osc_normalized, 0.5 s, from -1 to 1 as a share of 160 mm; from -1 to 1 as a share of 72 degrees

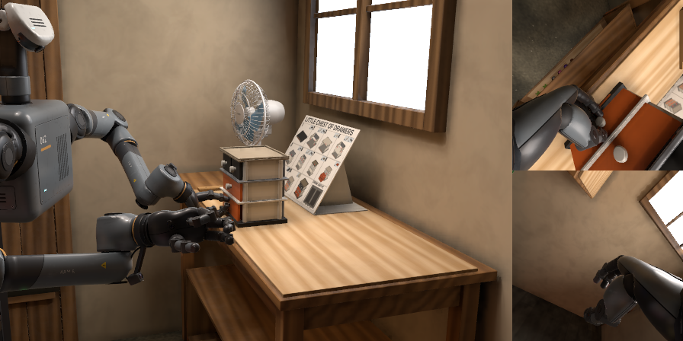R 516 -358 939, 52 -85 12, 83 53 15, 50, tips 17 14 124, 27 80 125, 6 80 125, -13 40 67. L 505 351 803, 95 31 -1, 9 -23 97, 12, tips 16 -29 123, 25 -68 125, 6 -47 119, -13 -42 59. Base. Camera 589 -1274 1262, 1 98 -21, 100 0 1

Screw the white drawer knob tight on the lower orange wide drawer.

[0.000, 0.000, 0.000, 0.000, 0.000, 0.000, -0.04, 0.000, 0.000, 0.000, 0.000, 0.000, 0.000, 0.000, 0.000, 0.000, 0.000, 0.000, 0.000, 0.000, 0.000, 0.000, 0.000, 0.000, 0.000, 0.24, 0.001, 0.009, 0.005, 0.002, 0.013, -0.004, 0.000, -0.155, 0.010, 0.002, 0.004, 0.026, 0.000, 0.000, 0.000]
